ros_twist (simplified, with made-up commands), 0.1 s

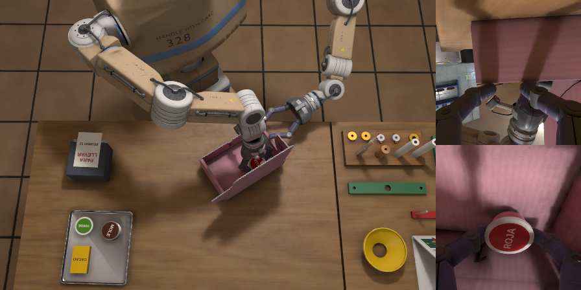R 492 -38 841, 28 1 -96, -3 100 0, 45, tips 0 -31 146, 0 31 146. L 428 50 882, -5 -98 -20, 100 -5 1, 27, tips 0 22 145, 0 -22 146. Base. Camera 697 -339 2103, -25 18 -95, 57 82 0

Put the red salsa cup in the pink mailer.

right_twist: {linear: {x: -0.001, y: 0.000, z: -0.046}, angular: {x: 0.00, y: 0.00, z: 0.00}}
right_gripper: {position: 0.031}
right_thumb: {thumb_x: 0.000, thumb_y: 0.000, thumb_z: 0.000}
right_index: {index_x: 0.000, index_y: 0.000, index_z: 0.000}
left_twist: {linear: {x: 0.000, y: 0.000, z: 0.000}, angular: {x: 0.00, y: 0.00, z: 0.00}}
left_gripper: {position: 0.027}
left_thumb: {thumb_x: 0.000, thumb_y: 0.000, thumb_z: 0.000}
left_index: {index_x: 0.000, index_y: 0.000, index_z: 0.000}
cmd_vel: {linear: {x: 0.000, y: 0.000}, angular: {z: 0.00}}
